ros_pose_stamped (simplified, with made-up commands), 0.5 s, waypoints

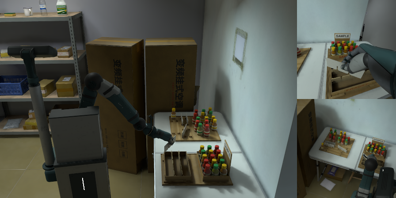R 29 -517 162, 39 -46 -80, -69 -72 8, 0, tips 16 41 124, 22 54 125, 4 53 125. Base. Camera -1303 -197 1063, 90 -13 -41, -15 -99 -2
pose: {position: {x: 0.0285, y: -0.5168, z: 0.1620}, orientation: {x: 0.885, y: -0.340, z: 0.278, w: 0.152}}
gripper: {position: 0.0000}
thumb: {thumb_x: 0.0158, thumb_y: 0.0406, thumb_z: 0.1239}
index: {index_x: 0.0217, index_y: 0.0536, index_z: 0.1250}
middle: {middle_x: 0.0038, middle_y: 0.0532, middle_z: 0.1254}
base: {forward: 0.0000, left: 0.0000, turn_left: 0.000}

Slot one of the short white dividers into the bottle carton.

pose: {position: {x: 0.0287, y: -0.5171, z: 0.1618}, orientation: {x: 0.885, y: -0.340, z: 0.279, w: 0.152}}
thumb: {thumb_x: 0.0174, thumb_y: 0.0531, thumb_z: 0.1195}
index: {index_x: 0.0207, index_y: 0.0458, index_z: 0.1218}
middle: {middle_x: 0.0044, middle_y: 0.0490, middle_z: 0.1230}
base: {forward: 0.1509, left: -0.0209, turn_left: -0.282}
